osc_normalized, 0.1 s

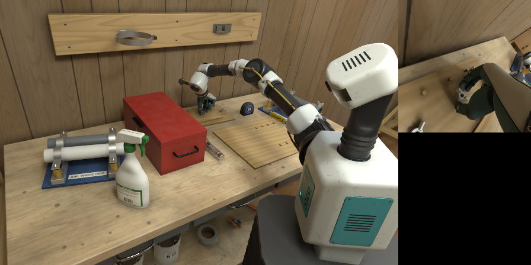R 406 -718 24, 0 0 -100, -42 -91 0, 30, tips 15 24 124, 23 69 126, 6 69 125, -10 40 66, -21 39 59. Base. Camera 349 515 666, 5 -85 -53, -99 -10 8

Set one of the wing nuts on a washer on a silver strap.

[0.000, 0.000, 0.000, 0.000, 0.000, 0.000, 0.52, -0.002, 0.030, 0.003, 0.000, -0.037, -0.007, 0.000, -0.021, 0.002, 0.000, 0.000, 0.000, 0.000, 0.000, 0.000, 0.000, 0.000, 0.000]
